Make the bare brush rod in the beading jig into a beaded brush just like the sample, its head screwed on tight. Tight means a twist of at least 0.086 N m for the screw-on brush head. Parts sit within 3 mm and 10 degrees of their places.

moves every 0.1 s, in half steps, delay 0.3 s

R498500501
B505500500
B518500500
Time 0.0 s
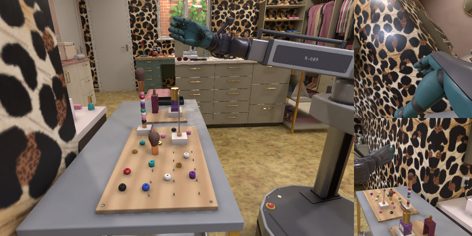C520 R513492418483506402411457513093t515490622i521603619m504605623r487605619l472601598e569508459

B533500500
B540500500
B537500500
B525500500
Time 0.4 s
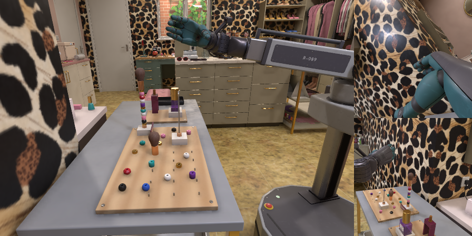C520 R507492416482506402411457514093t515490622i521603619m504605623r487605619l472601598e562508458

hold
hold
hold
hold
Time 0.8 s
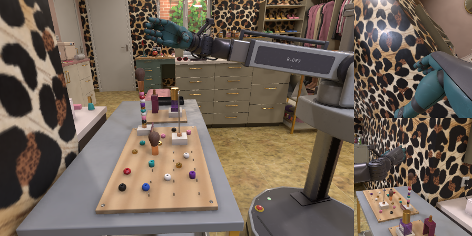C520 R495492414483506402410458513093t515490622i521603619m504605623r487605619l472602598e552508455

hold
hold
hold
hold
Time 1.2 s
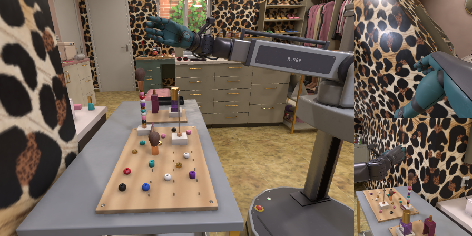C520 R496492414483506402411457513093t515490622i521603619m504605623r487605619l472602598e552508455

Ri499500500m500496501r500499500
Ri497500500m500479500r500485503l500495503
Ri496500500m501450487r500456498l502473507
Ri496500500m502443471r503436474l506447497
Rm502460470r504446459l509442475
Rm501482481r503473467l507462470
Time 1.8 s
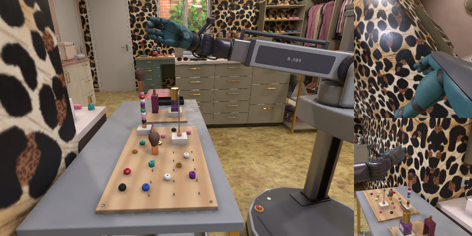C520 R496492414483506402411457513092t515490622i519603619m504590624r487595622l472598600e552508455

Ri499500500m501494492r501492481l504485477
Rm500496493r500499493l502496488
Rt500501500i500499500r500499495l502498494
R502504491503504495500t500505500i500496501
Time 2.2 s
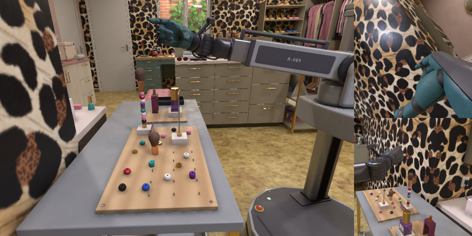C520 R496492414483506402411457513066t515490622i516603619m506539593r491533584l480535579e552508455

R504508480507508489500t500508500i500493502
R500508466516512483500t500510500i500491503
R491504457521514479500t500510499i499491502
R487500456522518477500t500510494i499490495
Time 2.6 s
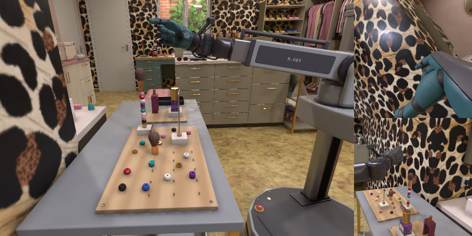C520 R496493413481507402410459514060t515493622i516601619m506536587r491531579l481532571e554507453

R487498458522518475500t500511488i500489489
R495498462522518475500t500510487i501490484
R500502466522520475500t501510490i502490488
R512506476522520477500t501509493i501490494
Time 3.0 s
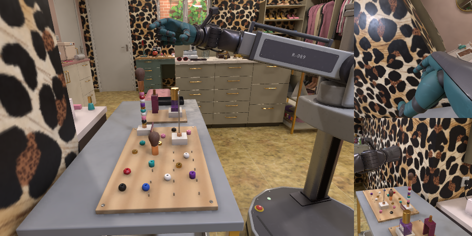C520 R495494404473524407406471520040t515507618i515587619m506536587r491531578l481532571e557498444

R520510484522518477500t501509496i501490499
R527512492522518475500t501506498i501495500
R527512498524520474500t501504499i501495500
R526512503524520474500t500503499
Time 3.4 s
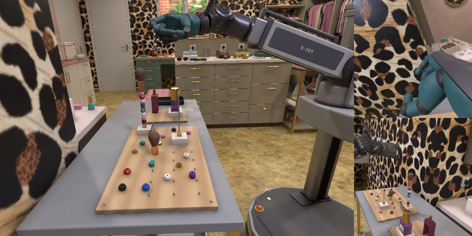C520 R496495398467542416405485529020t516520605i517574605m506536587r491531578l481532571e562489434

R526512505522518475500t500503500
R527512507524518474500t500499500i500498499
R527512507524518474500t501503499i501494498m500499498r500499497l501500498
R528512508523518472500t501501500i499500500m500501500r500500499l501500500
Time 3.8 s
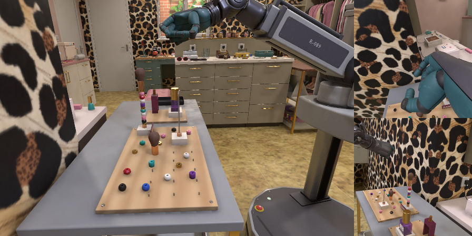C520 R502498398466561428409496540012t517526604i518568606m506536587r491531578l481532571e567482427

R528512510521518473500t500501500i499502500m500501500
R529512514521516473500
R530516516524516474500i500501500
R533520519524516474500
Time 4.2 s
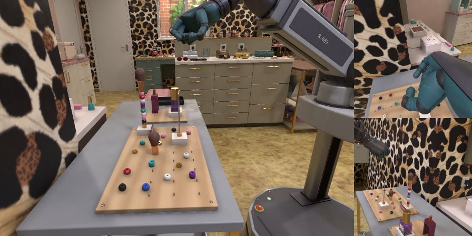C520 R508501400470577443415506553009t518528604i518566605m506536586r491531577l481532570e570475420

R533522519520516475500
R529528512514510483500
R522532504
R513524500
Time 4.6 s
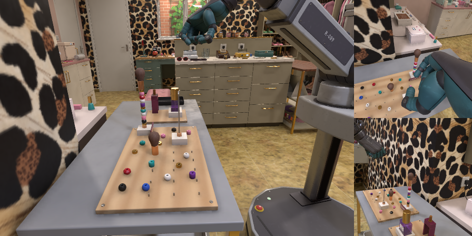C520 R516505404478588459424511564010t517527604i518568605m506537587r491531578l481532571e570471414

hold
hold
R498500501499500498500
R498500501
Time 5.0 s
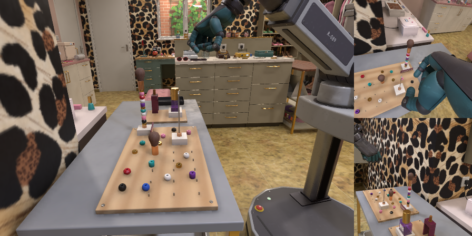C520 R520510405481591463427512567010t517527604i518568605m506537587r491531578l481532571e573474414

R498502499
R492518488501494498500
R485534477505486496500
R479550465507478496500
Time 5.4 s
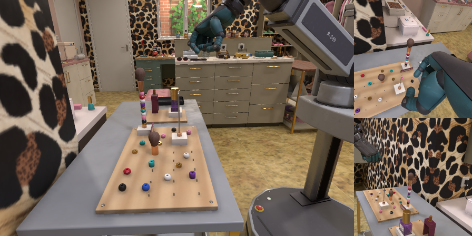C520 R520510405482591463427513567010t517527604i518568605m506537587r491531578l481532571e572474413

R476558455509470495500
R478558452511466495500
R478552454511466495500
R479550458511466495500
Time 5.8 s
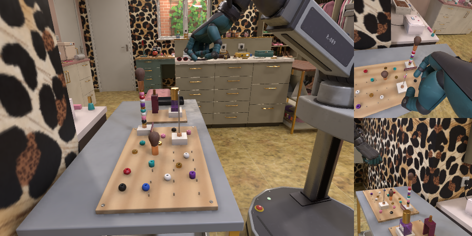C520 R518518399489593465420512558010t517527604i518568605m506537587r491531578l481532571e568481409

R480548460511466495500
R481546464511466495500
R481546466508466493500
R481548472508466493500
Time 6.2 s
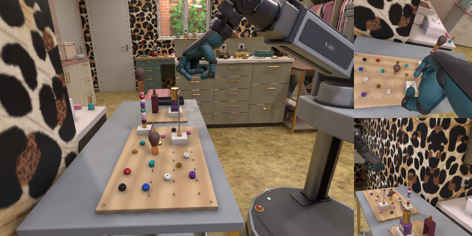C520 R514529390501596471408512538010t517527604i518568605m506537587r491531578l481532571e561488404

R481550477511466495500
R481552479511466495500
R482554480511466495500
R480554481511466495500
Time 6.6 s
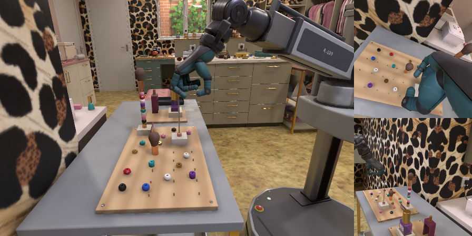C520 R510539384511597480402515515010t517527604i518568605m506537587r491531578l481532571e554494400

R480556481511466495500
R480558481510466493500
R481562479508466493500
R479568477509466495500
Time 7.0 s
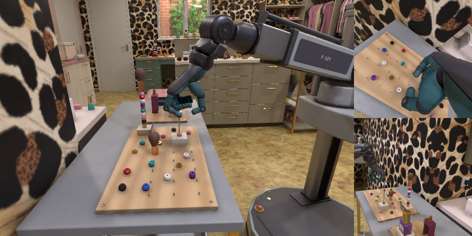C520 R507550380519598492402518492010t517527604i518568605m506537587r491531578l481532571e546502397

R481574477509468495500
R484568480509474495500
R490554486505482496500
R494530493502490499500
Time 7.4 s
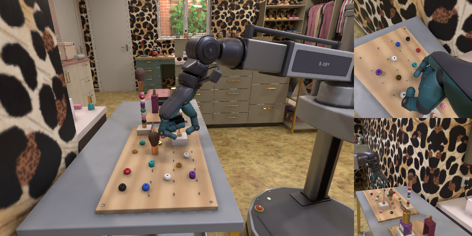C520 R503564375524597505408524470010t517527604i518568605m506537587r491531578l481532571e537513393

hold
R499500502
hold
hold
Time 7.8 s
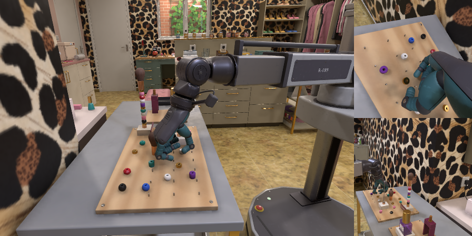C520 R501574373525596512413528460010t517527604i518568605m506537587r491531578l481532571e534519390

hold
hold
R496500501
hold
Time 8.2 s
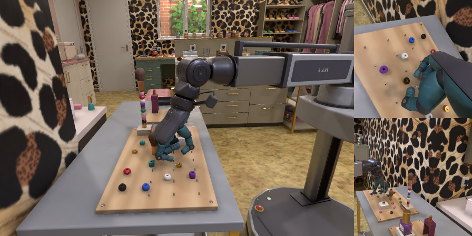C520 R501574373525596511412527460010t517527604i518568605m506537587r491531578l481532571e535519390

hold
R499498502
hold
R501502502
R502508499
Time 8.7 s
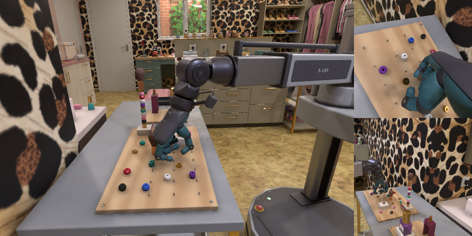C520 R501574373525596511412527460010t517527604i518568605m506537587r491531578l481532571e534519391

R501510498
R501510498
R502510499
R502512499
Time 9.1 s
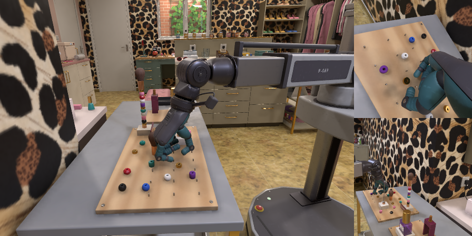C520 R501575373525596511412527460010t517527604i518568605m506537587r491531578l481532571e535520390

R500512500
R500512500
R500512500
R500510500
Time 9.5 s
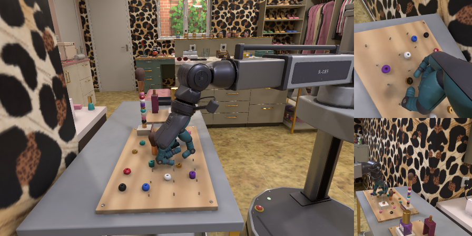C520 R502577372525596511412527460010t517527604i518568605m506537587r491531578l481532571e535521390

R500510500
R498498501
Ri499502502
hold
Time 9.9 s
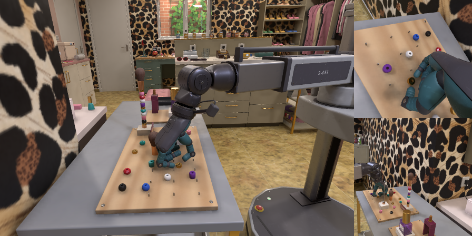C520 R502579372525596511412527460010t517527604i518567604m506537587r491531578l481532571e535523390

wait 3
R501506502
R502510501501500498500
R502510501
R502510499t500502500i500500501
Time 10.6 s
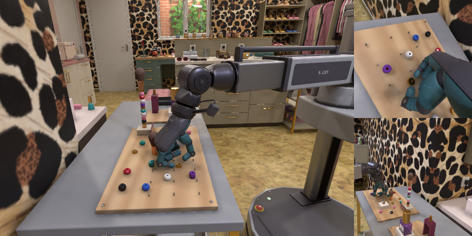C520 R502578372525596511412527460010t517527604i518568605m506537587r491531578l481532571e535523390

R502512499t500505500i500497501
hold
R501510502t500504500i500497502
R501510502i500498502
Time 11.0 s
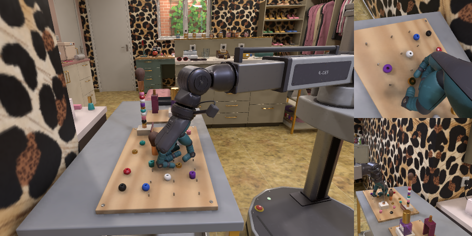C520 R502579372525596511412528461007t517529604i518564603m506537586r491531578l481532571e535523389

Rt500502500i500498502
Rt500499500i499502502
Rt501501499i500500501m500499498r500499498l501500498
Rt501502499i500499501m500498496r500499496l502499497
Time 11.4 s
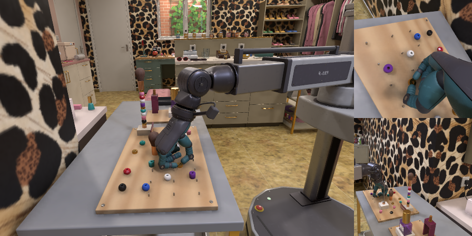C520 R502580372525596511412528461000t517533604i519559602m506537586r491531578l481532571e535524389

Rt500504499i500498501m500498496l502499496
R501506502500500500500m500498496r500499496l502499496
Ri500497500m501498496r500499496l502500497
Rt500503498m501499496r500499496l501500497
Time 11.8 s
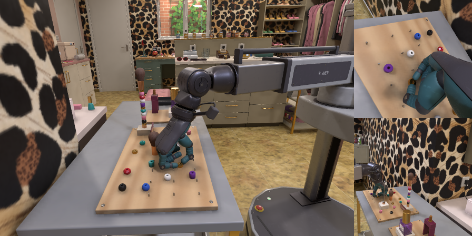C520 R502580372526596511412528461000t518533604i519558602m506535583r491530575l482531568e535524389

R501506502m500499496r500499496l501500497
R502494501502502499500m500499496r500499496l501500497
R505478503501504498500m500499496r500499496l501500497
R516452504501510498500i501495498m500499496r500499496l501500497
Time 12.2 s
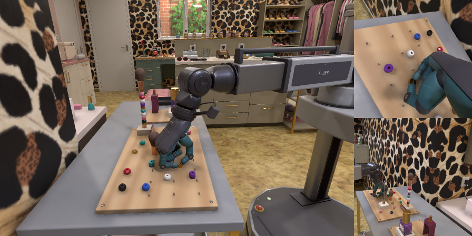C520 R502580372525596511412528460000t518534604i519559603m507533578r491529571l483531563e535524390

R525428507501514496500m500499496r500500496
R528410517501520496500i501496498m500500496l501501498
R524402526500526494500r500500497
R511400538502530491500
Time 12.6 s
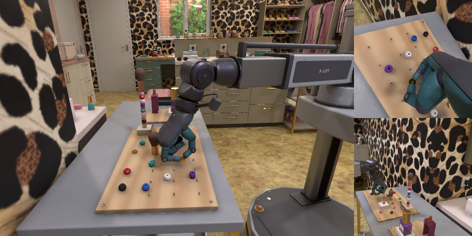C520 R506568373528595510410530468000t518534605i519559603m507532573r492528567l483530559e538516389

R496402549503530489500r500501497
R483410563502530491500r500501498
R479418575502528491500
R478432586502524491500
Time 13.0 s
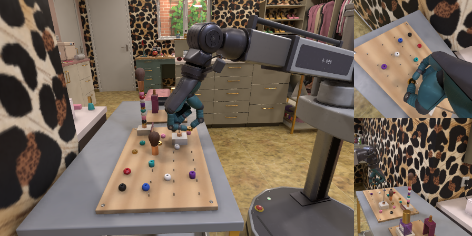C520 R509550379534594505407534485000t518534605i519559603m507532571r492528565l483531557e540498393

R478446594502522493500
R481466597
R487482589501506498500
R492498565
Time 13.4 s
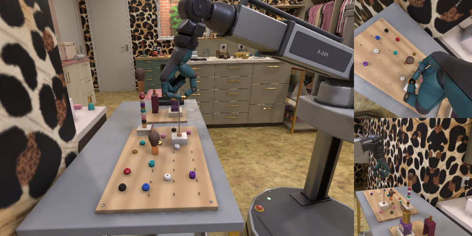C520 R505536396539592498408539502000t518534605i519559603m507532571r492529565l483531557e534486406

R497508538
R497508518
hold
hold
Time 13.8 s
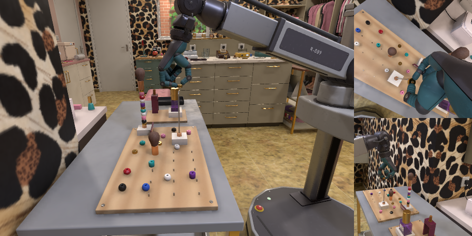C520 R504534410540592497408540505000t518534605i519559603m507532571r492529565l483531557e533484417

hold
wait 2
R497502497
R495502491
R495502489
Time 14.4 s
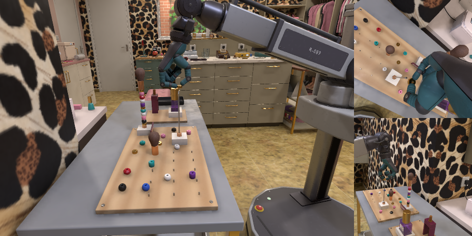C520 R504534411540592498408540505000t518534605i519559603m507532571r492529565l483531557e533485418

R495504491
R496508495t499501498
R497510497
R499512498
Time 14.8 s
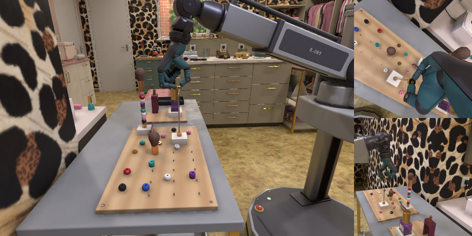C520 R503535408540592498408540505000t518534605i519559603m507532571r492529565l483531557e532485416

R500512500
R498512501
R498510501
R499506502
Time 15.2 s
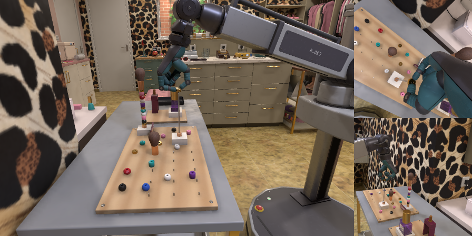C520 R503537408540592498408540505000t518534605i519558603m507532571r492529565l483531557e532487415

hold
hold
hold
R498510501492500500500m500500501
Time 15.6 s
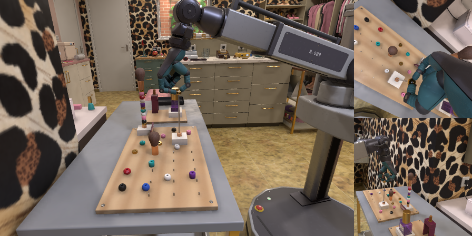C520 R503539408540592498408540505000t518534605i519558603m507532571r492529565l483531557e532488415

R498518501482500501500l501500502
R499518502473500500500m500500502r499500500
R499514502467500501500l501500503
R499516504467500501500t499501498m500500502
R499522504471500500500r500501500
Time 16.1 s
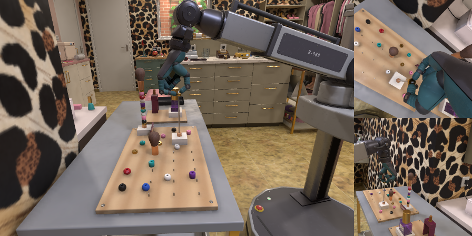C520 R503541408539592490408539501000t518534605i519558603m507532571r492529565l483531557e533491420

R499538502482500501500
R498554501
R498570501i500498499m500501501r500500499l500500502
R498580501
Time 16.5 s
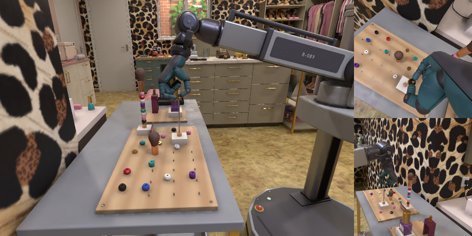C520 R503545408538588471408538493000t518533604i519558603m507532573r492529567l483531559e534498429

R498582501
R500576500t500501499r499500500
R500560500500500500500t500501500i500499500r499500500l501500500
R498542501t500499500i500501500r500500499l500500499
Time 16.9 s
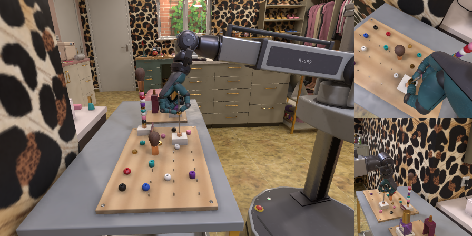C520 R503560407538587470408538492000t517533604i519558603m507533574r492530567l483531560e534511430

R498522501r500500499
Rt500498500i500501500
Rt500498500i500501500l501500500
Rt500497500i500503501
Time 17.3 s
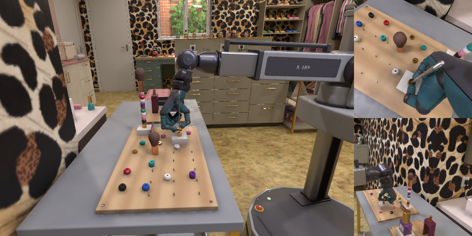C520 R503571407538587470408538492000t517533604i519559603m507533574r492529567l482531559e534519430

Rt500494501i499507501m500500503r500500503l500500502
Rt500497500i499507502m500501507r500501507l500501508
Ri499505501m499502508r500501507
R499498502m499502508r499501506
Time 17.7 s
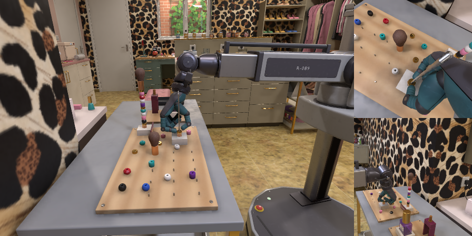C520 R503571407538587470408537492003t517530604i519561604m507533575r492529567l483531559e534519429

R501486516500504500500l500501502
R503466532502508501500m500501503r500501503l500501502
R511438538503514503500m500501502r500501502l500501502
R521414535503518503500l500500503
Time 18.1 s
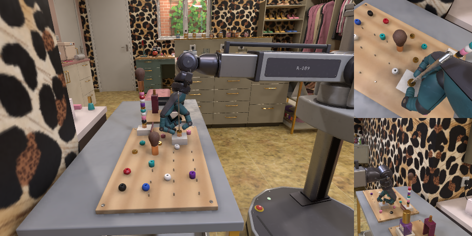C520 R503571408538587470408537493009t518527605i518568605m506535584r491530576l482532567e535518430

R530400522506524505500
R530394510506528507500
R527396494506530507500l500500501
R521404481506528505500
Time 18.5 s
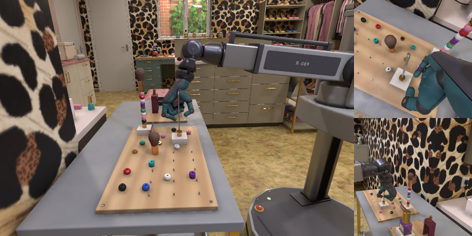C520 R506557415532589468406535504010t517527604i518568605m506536586r491532578l482532569e542505434

R509422468506526505500
R498444457505524503500
R483468444505524503500
R474488433506524505500
